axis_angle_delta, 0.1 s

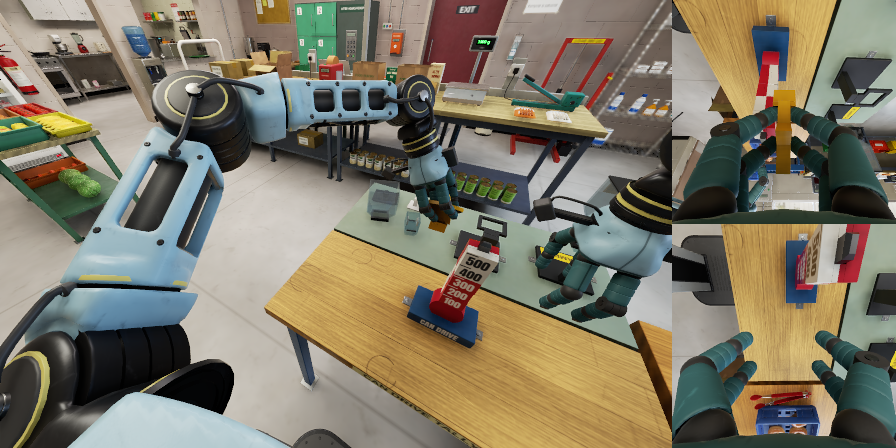R 463 -144 1055, 1 1 -100, 100 1 1, 63, tips 18 -39 130, 19 40 131, -19 40 131, -19 -39 131. L 551 43 1062, 2 -52 -85, 100 4 0, 7, tips 19 12 130, 19 -11 131, -19 -11 131, -19 11 131. Base. Camera 127 44 1345, 64 39 -66, 52 -86 0

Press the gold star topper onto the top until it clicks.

right position: -2.6 -4.6 -3.3; rotation: -0.32 0.94 -0.06 0.6; gripper: 6.3; thumb: 0.0 0.0 0.0; index: 0.0 0.1 0.0; middle: 0.0 0.0 0.0; ring: 0.0 0.0 0.0
left position: -1.9 -4.9 3.6; rotation: -0.38 -0.13 -0.91 1.1; gripper: 0.0; thumb: 0.0 -2.3 -1.3; index: 0.0 3.5 -2.3; middle: 0.0 3.5 -2.3; ring: 0.0 -3.4 -2.3
base: 0.0 0.0 0.0
